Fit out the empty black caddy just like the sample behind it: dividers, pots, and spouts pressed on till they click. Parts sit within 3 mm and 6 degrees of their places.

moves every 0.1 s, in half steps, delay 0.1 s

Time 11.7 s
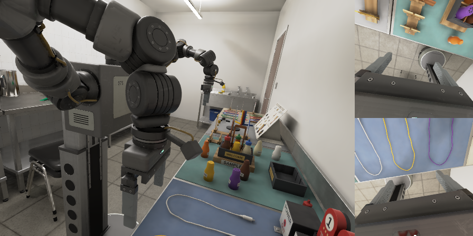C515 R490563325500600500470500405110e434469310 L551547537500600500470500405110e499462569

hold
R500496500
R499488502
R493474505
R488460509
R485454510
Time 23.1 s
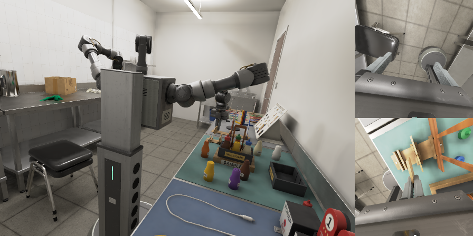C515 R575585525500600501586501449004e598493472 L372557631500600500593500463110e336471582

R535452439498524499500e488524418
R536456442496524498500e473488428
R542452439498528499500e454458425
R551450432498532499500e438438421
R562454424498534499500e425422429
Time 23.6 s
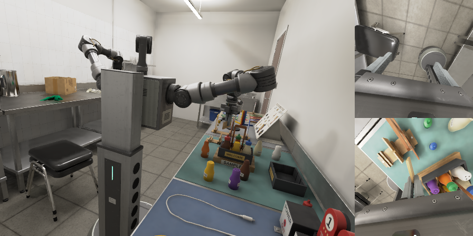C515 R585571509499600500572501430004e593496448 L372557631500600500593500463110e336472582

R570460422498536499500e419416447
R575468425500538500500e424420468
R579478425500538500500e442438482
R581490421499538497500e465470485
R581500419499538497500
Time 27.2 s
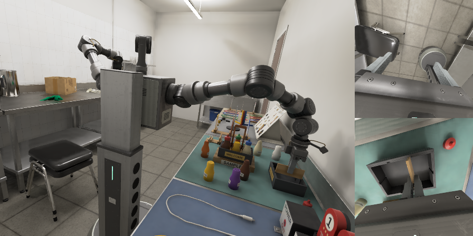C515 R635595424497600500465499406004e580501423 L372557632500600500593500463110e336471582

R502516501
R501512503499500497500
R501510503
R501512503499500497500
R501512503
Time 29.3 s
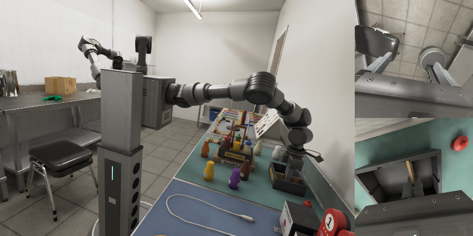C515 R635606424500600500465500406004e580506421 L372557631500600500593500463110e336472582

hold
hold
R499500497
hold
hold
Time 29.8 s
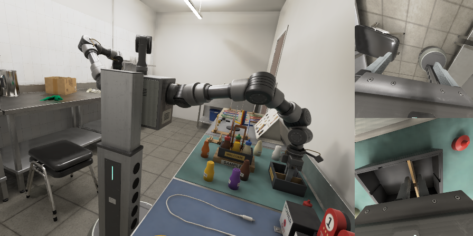C515 R635607425500600500465500406019e580507422 L372557631500600500593500463110e336472582

hold
hold
R500486500
R500470500500500500503
R497446501500498500500
R495428509500492500500
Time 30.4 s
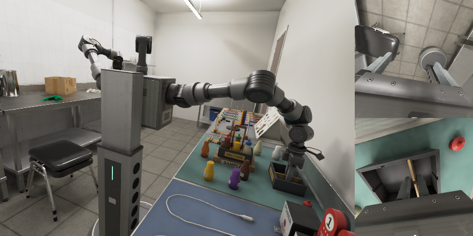C515 R635603425500600500465500406019e579505421 L372557631500600500593500463110e336472582

R487414527500484500500
R478412549500476500500
R470418568502470501500
R463428580502468501500
R456440585502464501500
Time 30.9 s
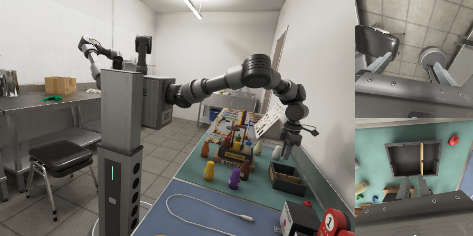C515 R630581436500600500483500401022e573491422 L372557631500600500593500463110e336471582

R451450590499462502500
R446458591499460502500
R443464592502460501500
R441472591502460501500
R441478588502460501500
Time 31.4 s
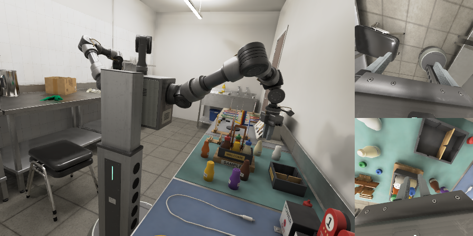C515 R617569459500600499518499402022e568481425 L372557631500600500593500463110e336471582

R441486588501460503500
R442492587501460503500
R442498589502460501500
R442504589504460502500
R443510592503460504500
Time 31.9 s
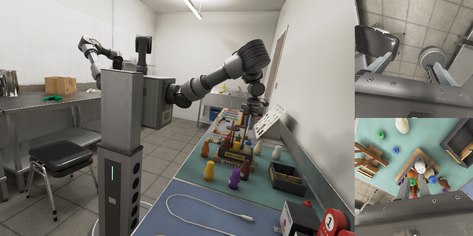C515 R602566482501600499552499415022e571478430 L372557631500600500593500463110e336471582

R448516597501460503500
R453522600502462501500
R457530604502462501500
R466536604502462501500
R472542606502464501500e545504613
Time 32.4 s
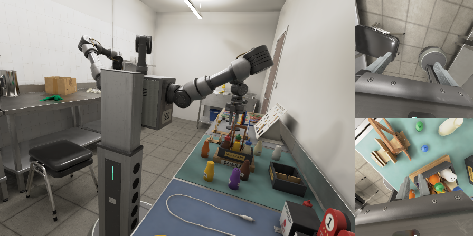C515 R589571507500600499579499438022e583479447 L372557631500600500593500463110e336471582

R478546604502466501500e535500619
R482550600502470501500e526502619
R488548585504476502500e517506603
R494540565504482502500e510510578
R500528538
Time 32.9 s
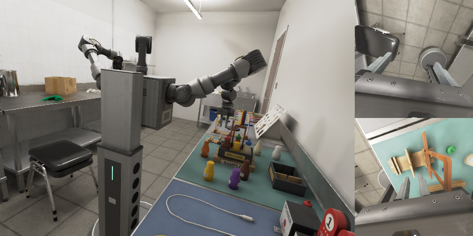C515 R584583531500600499592500462022e592479478 L372557632500600500593500463110e336471582

R500518516502496501500
R503508504
hold
R500500500
hold
hold
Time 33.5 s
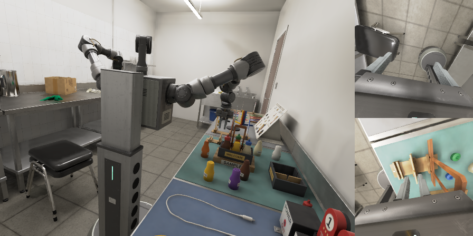C515 R584586535500600500594500465022e593481484 L372557631500600500593500463110e336472582

hold
R498508499
R499520497
R501534498
R502544501
R500548500
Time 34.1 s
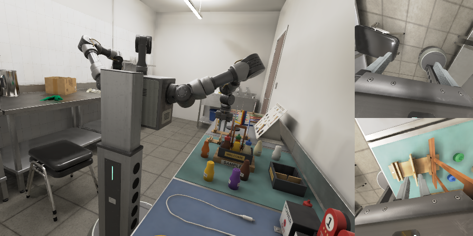C515 R584591535500600500594500465022e594483486 L372557631500600500593500463110e336472582

R500550500
R500548500
R500546500
R500536500
R500526500
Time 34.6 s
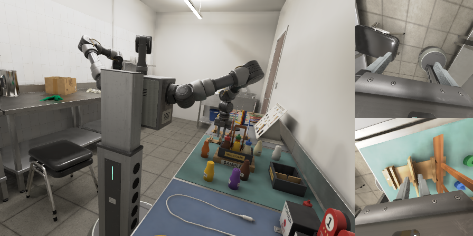C515 R584604535500600499593500465022e597491492 L372557631500600500593500463110e336472582

R500512500
hold
hold
R500500500501500498478
R500500500
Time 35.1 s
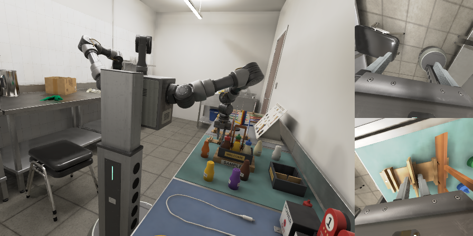C515 R584606535500600500594500465022e598493493 L372557631500600500593500463110e336472582

hold
hold
hold
hold
R498488499
R498474499
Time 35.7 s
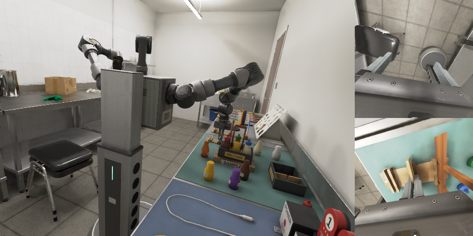C515 R584606535500600500593500464004e598493493 L372557631500600500593500463110e336472582

R495454497500502500500
R488438493500506500500
R476424480500514500500
R468414467499520502500
R472410451499526502500
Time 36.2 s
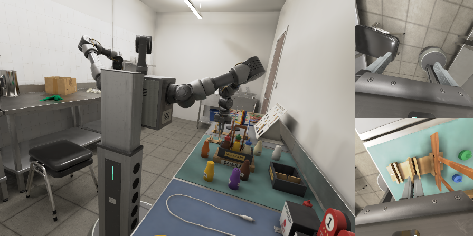C515 R582594533500600500592500460004e595485486 L372557632500600500593500463110e336472582

R483414439500530500500
R502424426498532499500
R521432420497534501500
R540444417499536502500
R555456416499536502500
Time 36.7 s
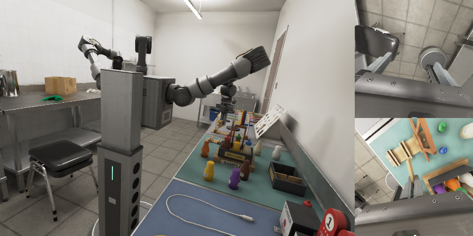C515 R580572517500600500578500437004e587478460 L372557631500600500593500463110e336472582

R565466414497536501500e459498416
R569474419498538499500e447472442
R570480422498538499500e450472454
R572484421498538499500
R574490422498538499500
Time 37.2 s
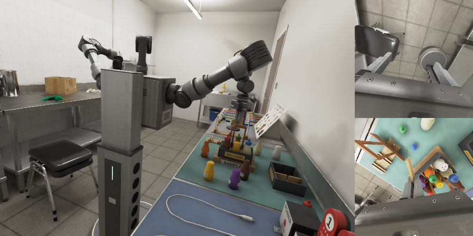C515 R596564495499600501553501415004e576476439 L372557631500600500593500463110e336471582

R576496423498538499500
R577502421498538499500
R575506420499538497500
R573512419499538497500
R573520419498538499500
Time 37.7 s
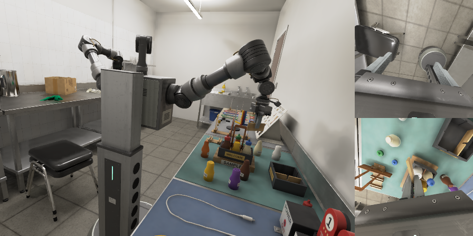C515 R615563475499600501521501402004e572478432 L372557631500600500593500463110e336472582

R570532417498538499500
R567544418498536499500
R558554422498532499500
R549560422496532498500
R541568424496530498500
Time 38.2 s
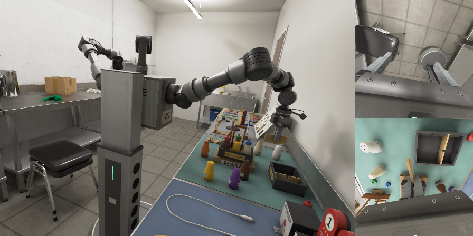C515 R632572454499600501489501401004e577485430 L372557631500600500593500463110e336472582

R535574430499528497500
R525570445499522497500
R517562457498518499500
R509542475498510499500
R503526490
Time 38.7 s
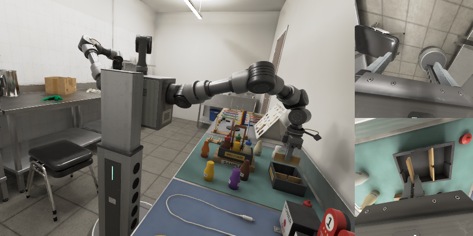C515 R640589438500600500466500406004e582497428 L372557631500600500593500463110e336472582

R499512497500502500500
hold
R500500500500500500500
hold
hold
hold
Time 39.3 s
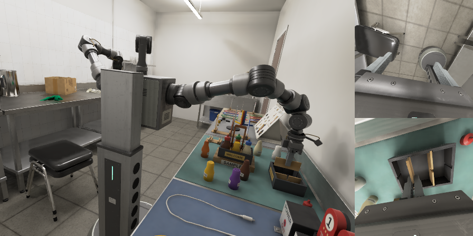C515 R640593437500600500465500406004e582500427 L372557631500600500593500463110e336472582

R498498499501500503500
R499500497502500505500
R501502498502500505500
R502508501
R500510500
R498508499
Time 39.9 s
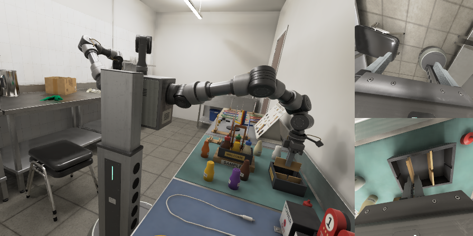C515 R640594437497600501465500406004e584500429 L372557631500600500593500463110e336472582

R501506498
R503504499
R503504499
R503506499
R502510501
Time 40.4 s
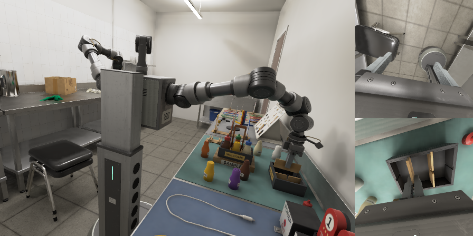C515 R640595437497600501465500406004e584502429 L372557631500600500593500463110e336472582

R500512500499500497500
R500514500
R500512500499500497500
R500512500499500497500
R500512500499500497500
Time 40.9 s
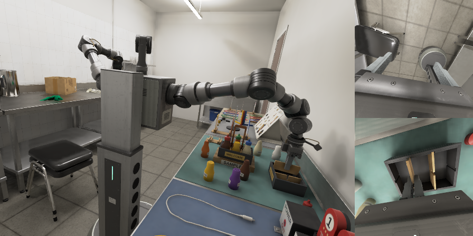C515 R640598437499600500465500406004e584503428 L372557631500600500593500463110e336472582

R500512500
R500512500
R500512500
R500512500
R500512500
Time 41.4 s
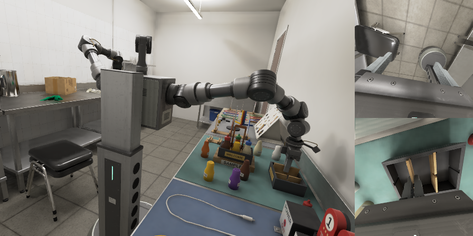C515 R640601437500600500465500406004e584504427 L372557631500600500593500463110e336472582

R500510500
R500510500
R500512500
R500512500
R500512500498500499500
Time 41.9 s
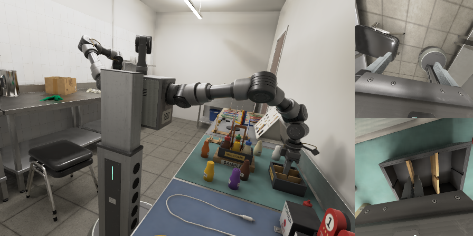C515 R640604437500600500465500406004e585506428 L372557631500600500593500463110e336472582

R500510500
hold
hold
hold
R500500500500500500515
hold
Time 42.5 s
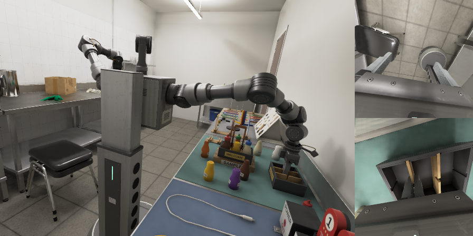C515 R640606437500600499465499407004e585507428 L372557631500600500593500463110e336472582

hold
hold
hold
hold
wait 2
R500488500
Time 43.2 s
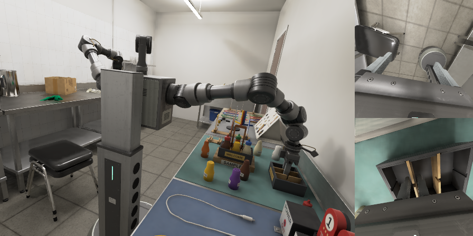C515 R640606437500600499465499407019e585507428 L372557631500600500593500463110e336472582

R500476500
R500462500
R497456501500500500503
R496460507500496500500
R495470518502492501500
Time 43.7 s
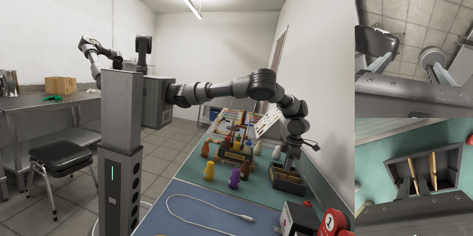C515 R640598437500600499465500406022e584503427 L372557631500600500593500463110e336472582

R490466535502484501500
R484458555500478500500
R479450568500470500500
R476446573500464500500
R474448573500462500500
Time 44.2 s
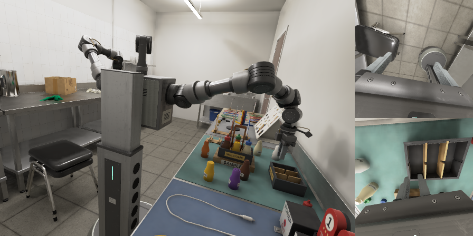C515 R636588450500600500484500401022e582497428 L372557631500600500593500463110e336472582

R475452571500462500500
R478456565501462503500
R479458564501462503500
R478460565502462501500e497460530
R475462564500464500500e494454533
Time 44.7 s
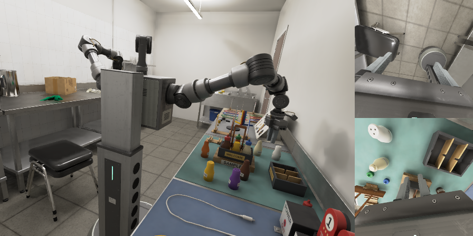C515 R630575468500600500519500402022e581489433 L372557631500600500593500463110e336472582

R471464562500462500500
R470470563502462501500
R469474565502462501500
R467480564500462500500
R462484566500462500500
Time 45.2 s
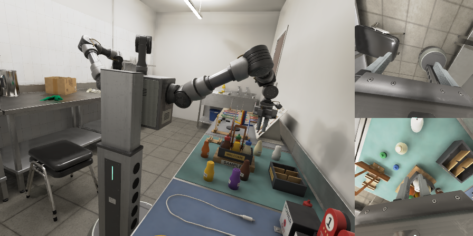C515 R622567485500600500551500414022e581480441 L372557631500600500593500463110e336471582

R459486567502462501500
R458488568502462501500
R457490570502462501500
R453492574499462502500
R452494576499464502500
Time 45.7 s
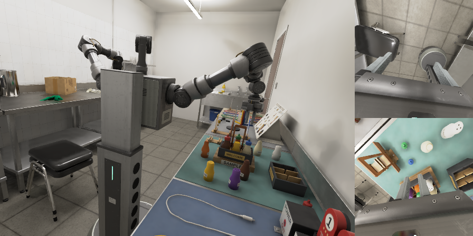C515 R612564503500600500578500437022e582477449 L372557631500600500593500463110e336471582

R450494580502464501500e505478557
R451494578502466501500e507486554
R458496566502474501500e508494548
R469502549502482501500e507496538
R483504527502490501500e504498522
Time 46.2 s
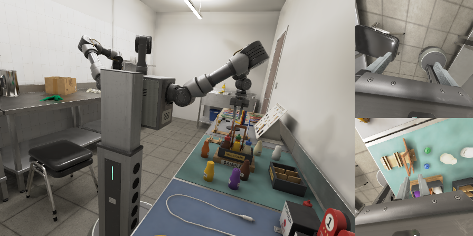C515 R599563522500600500592500461022e585473463 L372557632500600500593500463110e336472582

R494508511
R499506502
hold
hold
hold
hold
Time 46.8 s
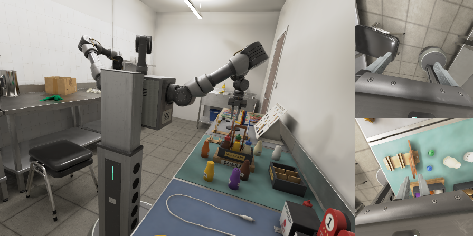C515 R598564524500600500593500464022e585473466 L372557631500600500593500463110e336472582

R502510501
R501522503
R499538502
R500550500
R501556498
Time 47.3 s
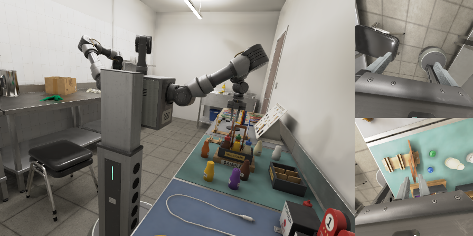C515 R598570525499600500593501464022e587475467 L372557631500600500593500463110e336472582

R501554498
R500542500
R500528500
R500514500
hold
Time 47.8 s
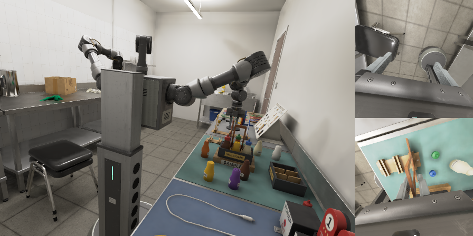C515 R598581524499600500593500464022e592482469 L372557631500600500593500463110e336472582

hold
R500500500500500500478
hold
hold
hold
hold
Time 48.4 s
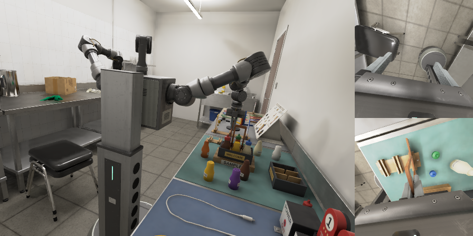C515 R598581524499600500593500464004e592482470 L372557631500600500593500463110e336472582

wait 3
R500488500
R498476499
R498470499
R502472496
R513470484
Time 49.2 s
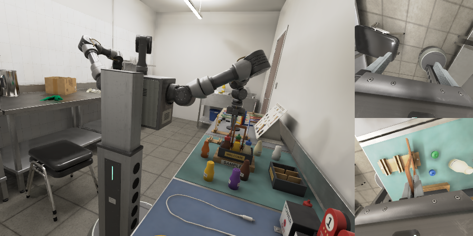C515 R598577524499600500593501464004e591480469 L372557631500600500593500463110e336472582

R525468470
R539460453
R550454438
R555450428
R556450421
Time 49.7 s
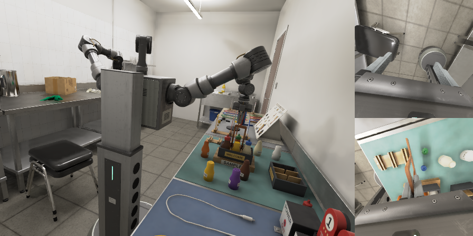C515 R606568515499600501593501464004e587478459 L372557631500600500593500463110e336472582

R556452419
R555454416
R553460411e467476473
R551468407
R544480403
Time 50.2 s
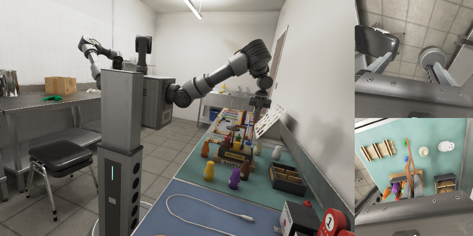C515 R620556493499600501593501464004e579473448 L372557631500600500593500463110e336472582

R537492397
R533504393
R526514393
R520522392
R516526395496498498500
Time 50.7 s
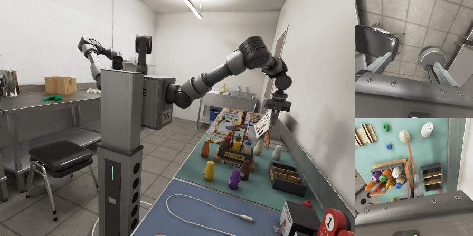C515 R630554467499600501593501464004e574473439 L372557631500600500593500463110e336472582

R516530395
R515530397498500499500
R517530398
R515528406
R512526423
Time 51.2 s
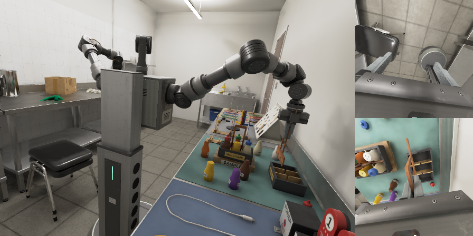C515 R634562439500600500594500465004e572478431 L372557631500600500593500463110e336472582

R510520444
R506514469
R502512488
R501508498
hold
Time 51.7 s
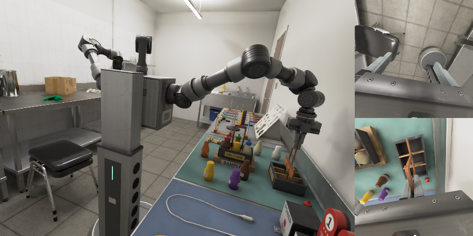C515 R636567426500600500594500465004e574482429 L372557631500600500593500463110e336472582

hold
hold
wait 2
R500498504495500502500
R500500504
R500506504
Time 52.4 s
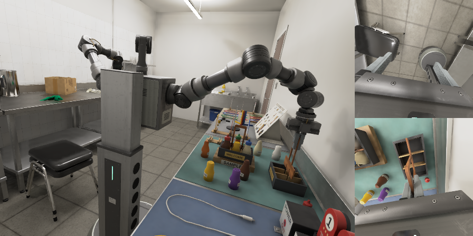C515 R636567427499600497594500465004e574482430 L372557631500600500593500463110e336472582

R501508503
R500508500
R500508500
R501506503
R501506503
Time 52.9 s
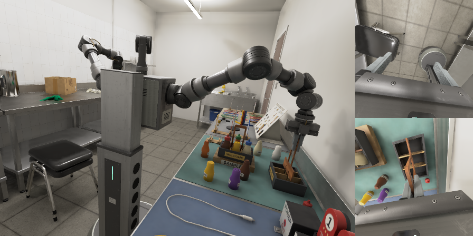C515 R636570427499600497594500465004e575483430 L372557631500600500593500463110e336472582

R501508503
R500514500
R501514498
R499512497503500499500
R499508497504500497500
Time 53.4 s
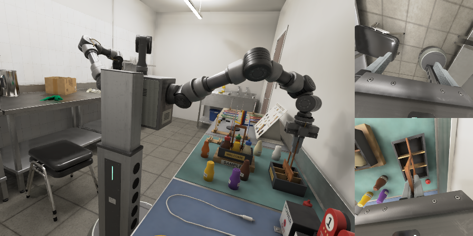C515 R636572427499600497594500465004e575484429 L372557631500600500593500463110e336472582

R497508496504500497500
R499510497
R499512497503500499500
R500512500
R500510500
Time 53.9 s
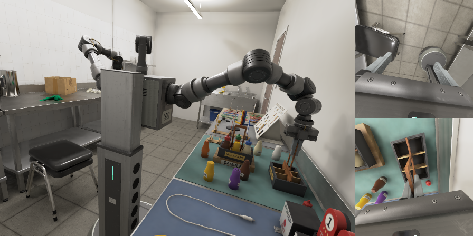C515 R636575426500600500593500464004e575486427 L372557631500600500593500463110e336472582

R500510500
R500512500
R500512500
R500512500
R500510500
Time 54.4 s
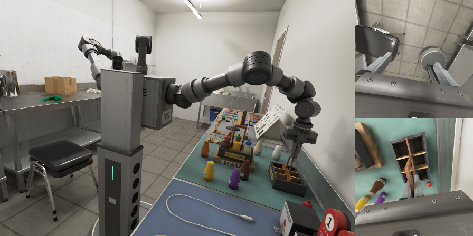C515 R636578426500600500593500464004e575488426 L372557631500600500593500463110e336472582

R500510500
R500510500
R500512500
hold
hold
